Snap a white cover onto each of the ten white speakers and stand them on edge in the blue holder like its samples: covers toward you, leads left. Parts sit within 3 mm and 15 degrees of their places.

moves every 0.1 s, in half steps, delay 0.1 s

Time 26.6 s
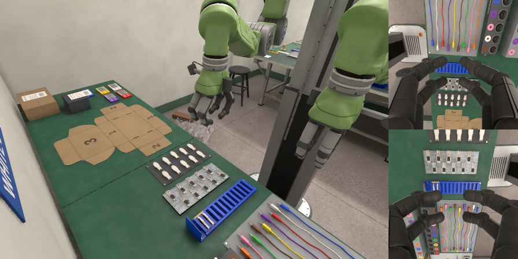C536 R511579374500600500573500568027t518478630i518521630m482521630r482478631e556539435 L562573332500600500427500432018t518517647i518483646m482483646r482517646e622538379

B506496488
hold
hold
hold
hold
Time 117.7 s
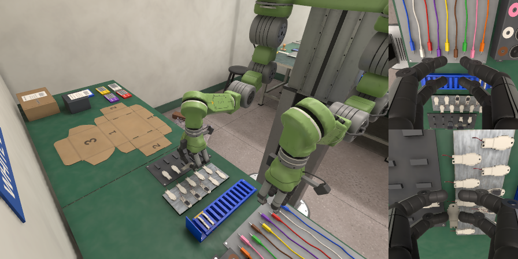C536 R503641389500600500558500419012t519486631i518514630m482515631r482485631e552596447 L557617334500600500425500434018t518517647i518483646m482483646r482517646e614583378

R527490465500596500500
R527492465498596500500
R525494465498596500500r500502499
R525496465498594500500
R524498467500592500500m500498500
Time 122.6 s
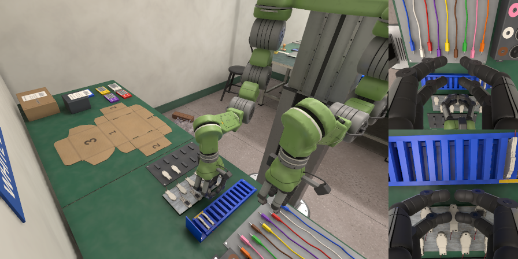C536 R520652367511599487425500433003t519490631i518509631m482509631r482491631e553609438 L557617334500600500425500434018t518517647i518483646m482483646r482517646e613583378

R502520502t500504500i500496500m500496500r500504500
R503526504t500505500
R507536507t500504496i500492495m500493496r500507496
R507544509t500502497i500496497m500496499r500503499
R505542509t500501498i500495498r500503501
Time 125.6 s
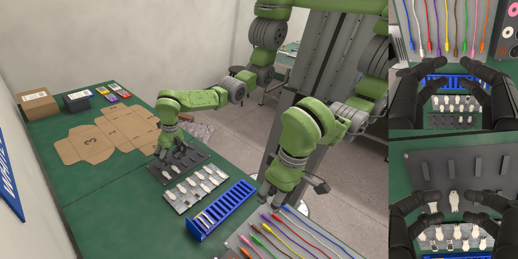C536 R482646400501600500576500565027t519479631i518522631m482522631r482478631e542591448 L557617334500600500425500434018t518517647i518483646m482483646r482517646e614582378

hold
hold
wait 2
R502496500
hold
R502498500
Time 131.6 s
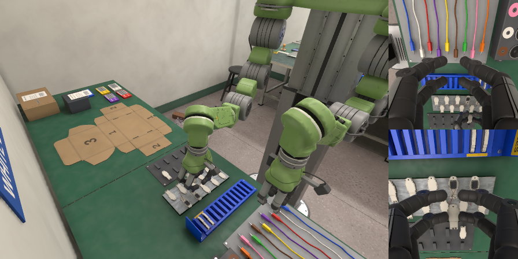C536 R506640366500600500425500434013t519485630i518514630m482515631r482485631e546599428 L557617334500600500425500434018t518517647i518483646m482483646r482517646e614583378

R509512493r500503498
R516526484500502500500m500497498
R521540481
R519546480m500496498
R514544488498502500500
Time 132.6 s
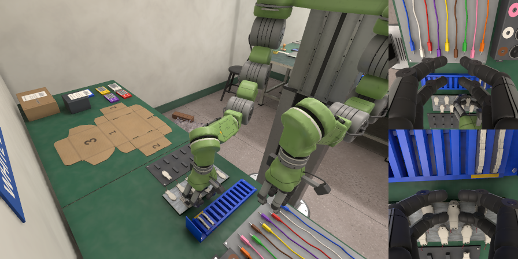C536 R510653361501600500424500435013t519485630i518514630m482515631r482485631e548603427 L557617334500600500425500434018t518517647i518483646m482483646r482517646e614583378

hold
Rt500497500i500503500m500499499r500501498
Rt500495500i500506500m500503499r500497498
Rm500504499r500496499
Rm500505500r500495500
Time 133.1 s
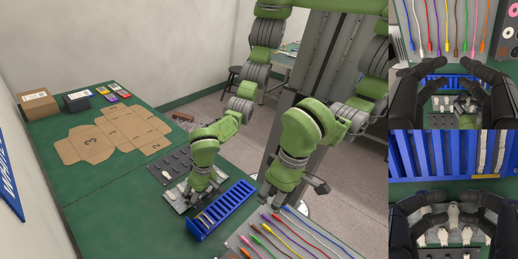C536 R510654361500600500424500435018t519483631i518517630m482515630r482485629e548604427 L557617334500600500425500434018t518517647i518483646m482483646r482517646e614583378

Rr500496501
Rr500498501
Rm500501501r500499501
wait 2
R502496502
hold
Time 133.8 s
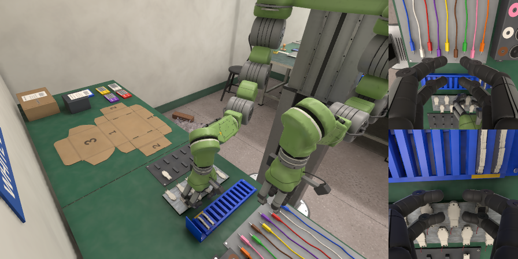C536 R510654361500600500424500435024t519480630i518520630m482520631r482480630e548604427 L557617334500600500425500434018t518517647i518483646m482483646r482517646e614583378

R500492500
R500488500
hold
hold
hold
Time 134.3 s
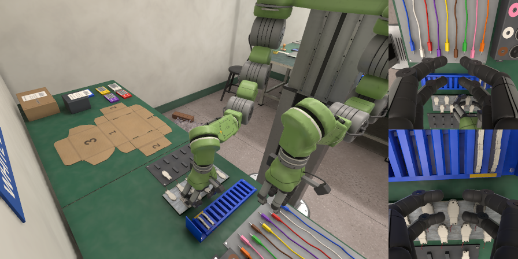C536 R510652361500600500424500435024t519480630i518520630m482520631r482480630e548603427 L557617334500600500425500434018t518517647i518483646m482483646r482517646e614583378

R504498501485500488500t500505500i500495500m500495500r500505500
R506498499475500479500
R504500501480500483500i500495500m500495500r500505500
Rt500503500i500495500m500495500r500505500
R500498500i500495500m500495500r500505500
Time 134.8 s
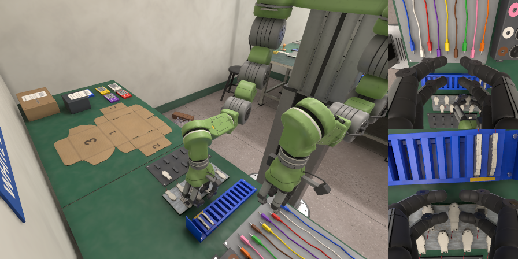C536 R511652360511599488424500435014t519485630i518515630m482515631r482484630e547605431 L557617334500600500425500434018t518517647i518483646m482483646r482517646e614583378

Rt500503500i500495500m500495500r500505500
Rt500503500i500495500m500495500r500505500
R502500502t500504500i500495500m500495500r500505500
R502504502t500504500i500495500m500495500r500505500
R502512502t500504500i500495500m500495500r500505500
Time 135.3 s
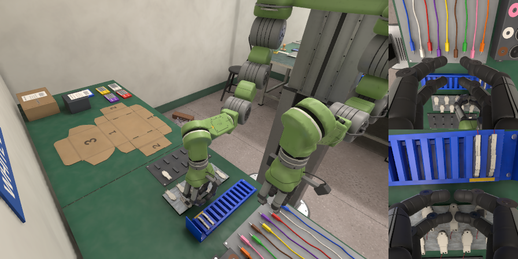C536 R511653360511599488424500435003t519489631i518508631m482508631r482492631e547605431 L557617334500600500425500434018t518517647i518483646m482483646r482517646e614583378

R502520502t500504500
R503526504t500504500
R507536509t499502499i500496498m500496499r500503499
R507544509500500498500m500496499r500504499
R505544509t500501498i500495497r500503500
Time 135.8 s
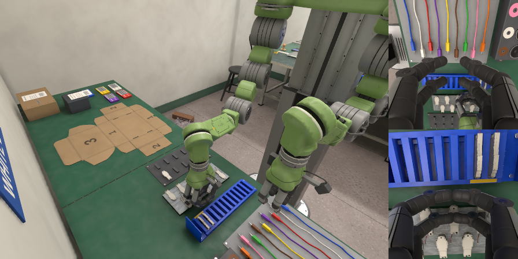C536 R511655359509599487424498435000t518493631i518506631m482505628r482494628e547606431 L557617334499600500425500434018t518517647i518483646m482483646r482517646e613583378

R505538511m500497502
R503522508r500502503
R501506506i500497498m500498503
R501490504m500498502
R499478508498494498500m500499501r500501501
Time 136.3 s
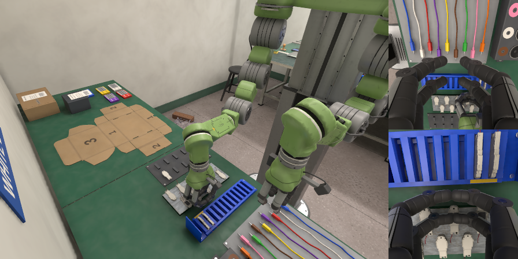C536 R511654359510599488424499435000t519492631i518505631m482506629r482494628e547606431 L557618334500600500425500434018t518517647i518483646m482483646r482517646e613583378

R486462518496462503500t500498499i500502499m500503500r500497500
R472456531495426509500t500491501i500511500m500511500r500489500
R463464538494406513500t500487501i500516501m500516501r500484501
R461478539494400513500t500488501i500515501m500514501
R459484537496398514500t500494500
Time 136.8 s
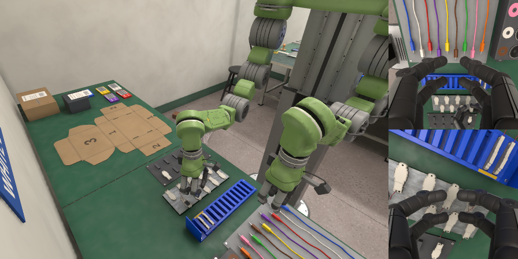C536 R505646366509599489469492405017t519482631i518516631m482517631r482482630e544604432 L557617334500600500425500434018t518517647i518483646m482483646r482517646e614583378

R459490537498398514500t500498499m500503500r500497500
R461490537498396514500
R463492539498398512500
R461492539499398510500r500501500
R461494539499398510500m500499500
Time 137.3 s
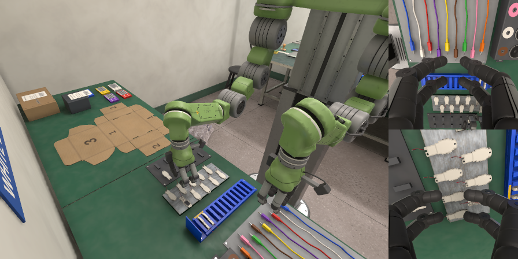C536 R493644375506600493558491419028t519478630i518522631m482523631r482477631e541600435 L557617334500600500425500434018t518517647i518483646m482483646r482517646e614583378

R459496539499396510500
R459498537501396510500
R461498537501398508500
R461500537503398506500
R461502537503398506500
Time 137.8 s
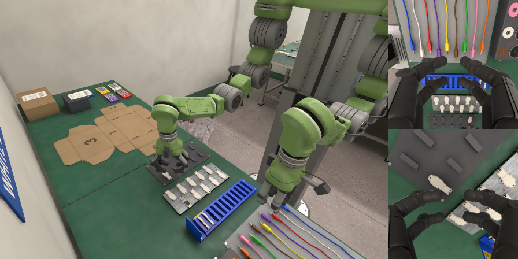C536 R482643385503600497600497499028t519478630i518522631m482522631r482478631e537595438 L557617334500600500425500434018t518517647i518483646m482483646r482517646e614583378

R461504537501400506500
R472510531501418504500
R481512524501442504500
R490506513502470502500
R498500504500490502500
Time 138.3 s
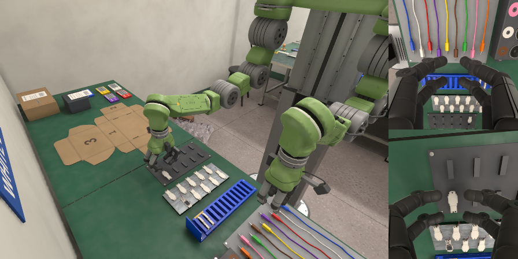C536 R474646393500600500576500565028t519478630i518522631m482522631r482478631e534593440 L557617334500600500425500434018t518517647i518483646m482483646r482517646e614583378

R500498500
hold
R502502502
R502522500e500500498
R502542500e500506498
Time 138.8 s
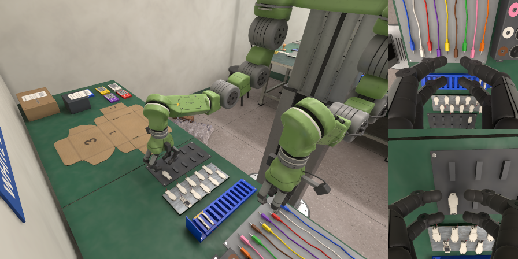C536 R473647393500600500575500567028t519478630i518522631m482522631r482478631e534593441 L557617334500600500425500434018t518517647i518483646m482483646r482517646e614583378

R502544500
R502534502
R500518500
R502510502t500502500i500497500m500497500r500503500
Rt500505500i500495500m500495500r500505500
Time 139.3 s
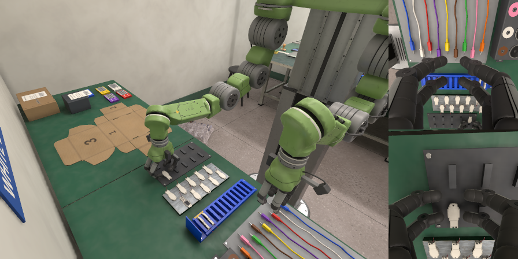C536 R473656393500600500575500566028t519478630i518522631m482522631r482478631e534595441 L557617334500600500425500434018t518517647i518483646m482483646r482517646e614583378

Ri500495500m500495500r500505500
Ri500495500m500495500r500505500
R502500500t500502500
Rt500502500
Rt500500499i500496498m500496498r500503498
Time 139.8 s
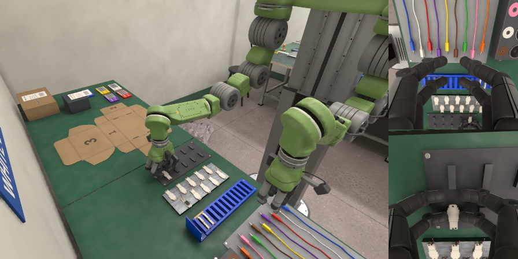C536 R473656393500600500575500566015t519484630i518515631m482515631r482485631e534595441 L557617334500600500425500434018t518517647i518483646m482483646r482517646e614583378

Rt500501498i500494497m500494497r500506497
Rt500502498i500494497m500493497r500507497
Rt500503499i500495498
Ri500496498m500492496r500508496
Rt500500502i500505502m500499500r500501500
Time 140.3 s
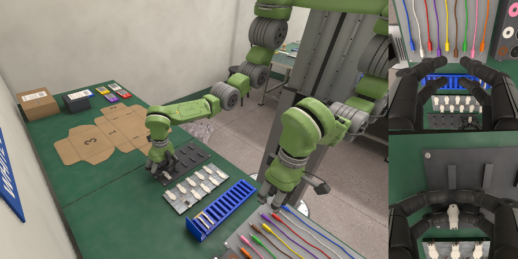C536 R473656393500600500575500566006t519486628i518509628m482515631r482485631e534595441 L557617334500600500425500434018t518517647i518483646m482483646r482517646e614583378

Ri500506503
R502492500
R502484500500502500500
R507470493500520500500
R512458483500542500500
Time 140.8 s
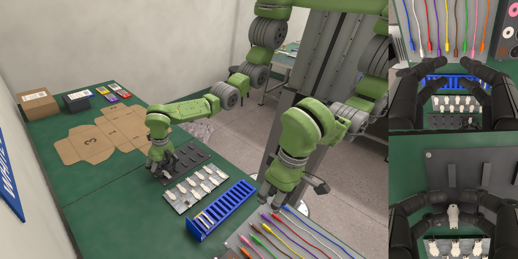C536 R474654393500600500576500565012t519486630i518514630m482515631r482485631e534595441 L557617334500600500425500434018t518517647i518483646m482483646r482517646e614583378

R519458474500568500500
R524466469500586500500
R525474465500592500500
R525478463500594500500r500502499
R525480463500596500500
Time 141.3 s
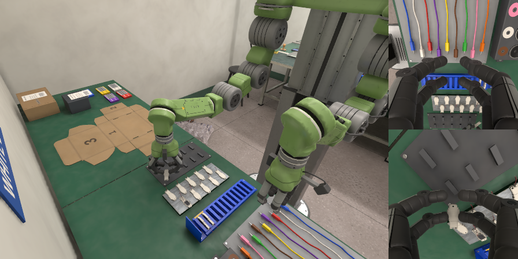C536 R479645385499600500600501501012t519486630i518514631m482515631r482485631e535594437 L557617334500600500425500434018t518517647i518483646m482483646r482517646e614583378

R527484465500596498500m500499499
R527484465500594500500
R527486465500594500500
R527488465498596500500
R525488465498596500500
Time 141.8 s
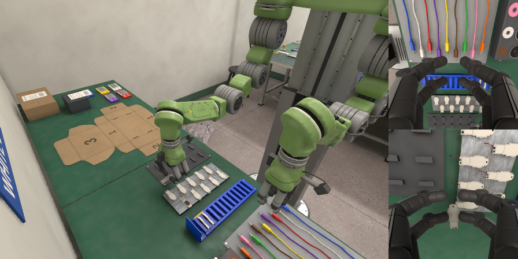C536 R485641375500600501565501424012t519486630i518514631m482515631r482485631e537594432 L557617334500600500425500434018t518517647i518483646m482483646r482517646e614583378

R525490465500594500500
R527492465500596500500r500502499
R525492465498596500500
R524494467498596500500
R527494465500594500500m500498499
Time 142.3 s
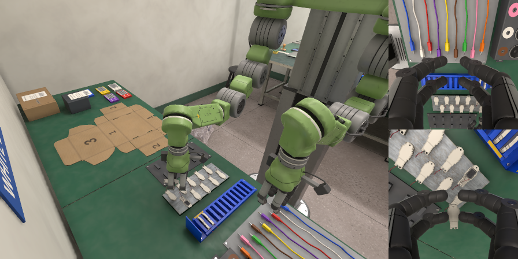C536 R492640365500600500484500401012t519486630i518514631m482515631r482485631e538594426 L557617334500600500425500434018t518517647i518483646m482483646r482517646e614583378

R526496467500592500500
R520498472498576502500
R514502482498554502500
R509502491500530500500r500503499
hold
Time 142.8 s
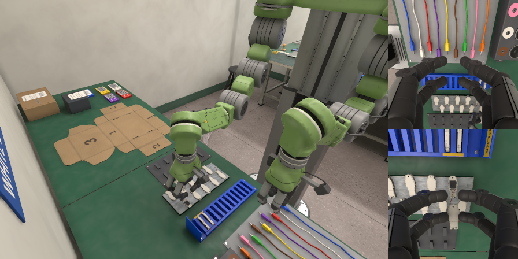C536 R497640358500600500426500432012t519486630i518514631m482515631r482485631e540593421 L557617334500600500425500434018t518517647i518483646m482483646r482517646e614583378

hold
Rm500497499
hold
R504504501
R511516493498496500500
R518530488498494500500
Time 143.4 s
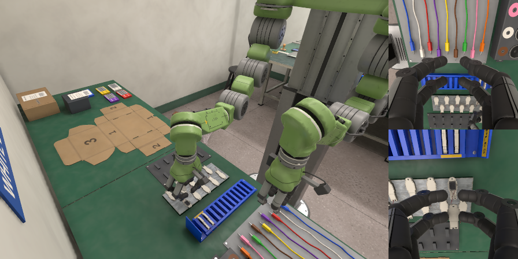C536 R497640358500600501425500434012t519486630i518514631m482515631r482485631e540593420 L557617334500600500425500434018t518517647i518483646m482483646r482517646e614583378

R520542484498494500500
R518546486
R511538491
R504528497500498500500m500496498
R502520500
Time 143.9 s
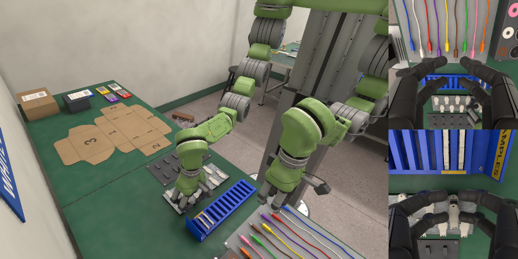C536 R501650354500600500427500431012t519486630i518514631m482515631r482485631e542595420 L557617334500600500425500434018t518517647i518483646m482483646r482517646e614583378

R502512502
R502506502
hold
hold
Rt500495500i500505500m500501498r500498498
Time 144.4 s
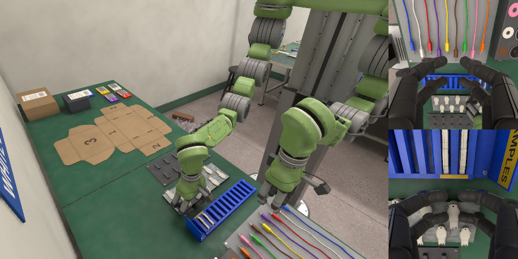C536 R501654354500600500428500431012t519486630i518514631m482515631r482485631e542596419 L557617334500600500425500434018t518517647i518483646m482483646r482517646e614583378

Rt500494500i500506500m500503498r500496498
Rm500505499r500495498
Ri500503500m500505501r500495501
hold
hold
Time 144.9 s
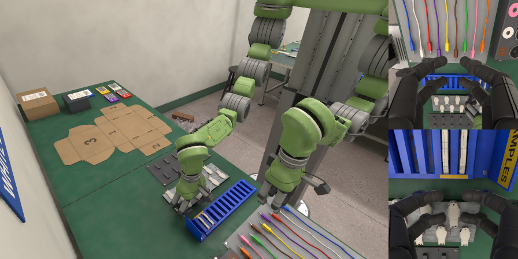C536 R501654354500600500428500431023t519480630i518520631m482519629r482481629e542596419 L557617334500600500425500434018t518517647i518483646m482483646r482517646e614583378

Rm500501501r500500501
R502496502
hold
hold
R500496502
R500490502
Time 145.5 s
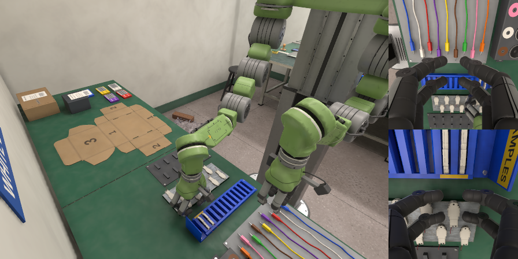C536 R501654354500600500428500431024t519480630i518520631m482520631r482480631e542596419 L557617334500600500425500434018t518517647i518483646m482483646r482517646e614583378

R502488502
hold
hold
hold
R502498500485502488500t500505500i500495500m500495500r500505500
R504500497473504476500
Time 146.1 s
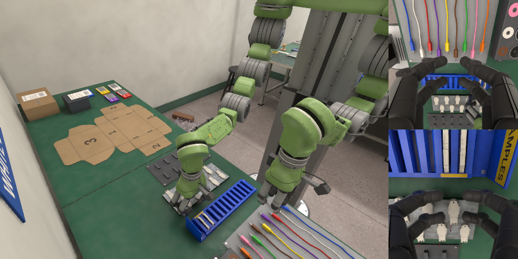C536 R501652354500600500428500431024t519480630i518520631m482520631r482480631e542596419 L557617334500600500425500434018t518517647i518483646m482483646r482517646e614583378

R502500498478504481500i500495500m500495500r500505500
Rt500503500i500495500m500495500r500505500
Ri500495500m500495500r500505500
Rt500503500i500495500m500495500r500505500
Rt500503500i500495500m500495500r500505500
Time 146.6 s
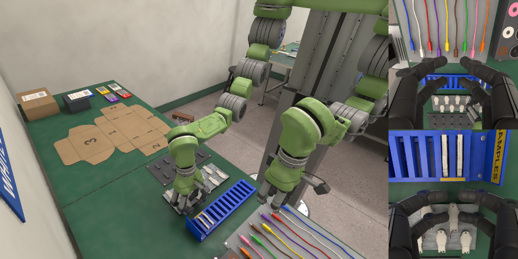C536 R502652353512598487426500432011t519486630i518513631m482513631r482487631e540598423 L557617334500600500425500434018t518517647i518483646m482483646r482517646e614583378

Rt500504500i500495500m500495500r500505500
R502504502t500504500i500495500m500495500r500505500
R502512502t500504500i500495500m500495500r500505500
R503520504t500504500
R503526504t500504500
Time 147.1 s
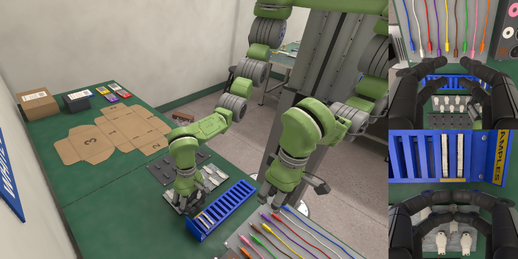C536 R502654352512598487426500432000t519491631i518506631m482507631r482493631e540598423 L557617334500600500425500434018t518517647i518483646m482483646r482517646e614583378

R507536507t500501499i500497498m500497499r500503499
R507546509t500501498i500495497m500496499r500504499
R507544509t500501498r500503500
R507538511m500497501r500502502
R505524509m500497502
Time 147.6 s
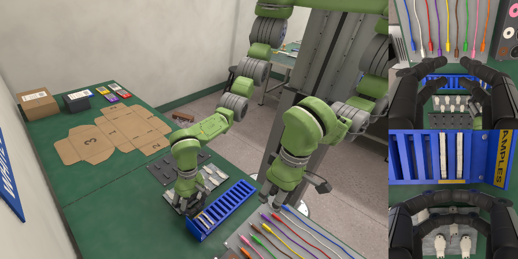C536 R502655352509599487426498432000t519492630i518505631m482507627r482495626e540598423 L557617334499600500425500434018t518517647i518483646m482483646r482517646e613583378

R503506506r500501503
R501490504
R499474506500500498500i500497498m500498501
R484450514509498509500t500498500i500502500m500503501r500497501
R469434522521498521500t500491500i500511500m500511500r500489500
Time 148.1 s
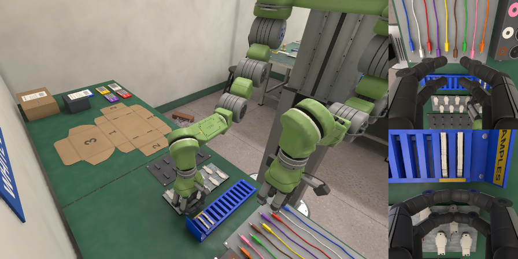C536 R502653353511599488426500432000t519492630i518504631m482507630r482494630e540598423 L556618334500600501425500434018t518517647i518483646m482483646r482517646e613583378

R456444529532498530500t500487500i500516500m500516500r500484500
R448462529538498533500i500515500
R452482526534498531500
R465494520525498523500
R484500512514498514500m500501500
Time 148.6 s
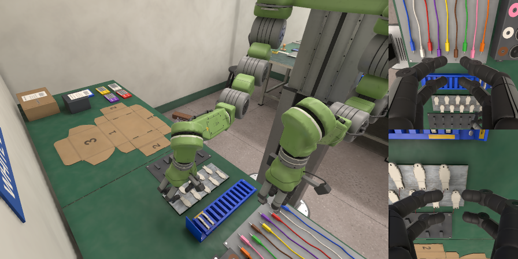C536 R490642359486598513428499431025t519479630i518520630m482522630r482479630e539589416 L557617334500600500425500434018t518517647i518483646m482483646r482517646e614583378

R495498505
Rm500499500
Rr500501500
Rm500499501r500501501
Rt500494506i500506506m500505506r500495506
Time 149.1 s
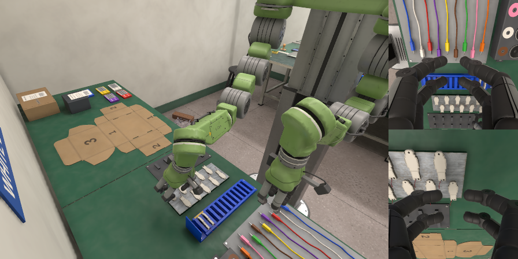C536 R487642361480596519429499430027t519478630i518522631m482522630r482478630e540588415 L557617334500600500425500434018t518517647i518483646m482483646r482517646e614583378

Rt500483513i500522515m500521515r500479515
Rt500463516i500540516m500540516r500460516
Rt500456510i500544509m500545509r500455509
Ri500531502m500531502
Rt499482499i500516499m500516499
